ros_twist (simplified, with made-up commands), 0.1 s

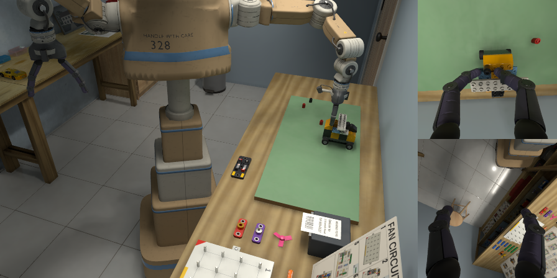R 403 -369 435, 0 0 -100, 0 100 0, 126, tips 0 -74 146, 0 74 147. L 225 614 136, -1 0 -100, -86 50 1, 24, tips 0 21 146, 0 -20 146. Base. Camera 1369 -84 892, -81 13 -57, 16 99 0

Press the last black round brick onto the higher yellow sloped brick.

right_twist: {linear: {x: 0.000, y: 0.000, z: 0.000}, angular: {x: 0.00, y: 0.00, z: 0.00}}
right_gripper: {position: 0.126}
right_thumb: {thumb_x: 0.000, thumb_y: 0.000, thumb_z: 0.000}
right_index: {index_x: 0.000, index_y: 0.000, index_z: 0.000}
left_twist: {linear: {x: -0.058, y: 0.013, z: 0.105}, angular: {x: 0.00, y: 0.00, z: 0.00}}
left_gripper: {position: 0.025}
left_thumb: {thumb_x: 0.000, thumb_y: 0.000, thumb_z: 0.000}
left_index: {index_x: 0.000, index_y: 0.000, index_z: 0.000}
cmd_vel: {linear: {x: 0.000, y: 0.000}, angular: {z: 0.00}}
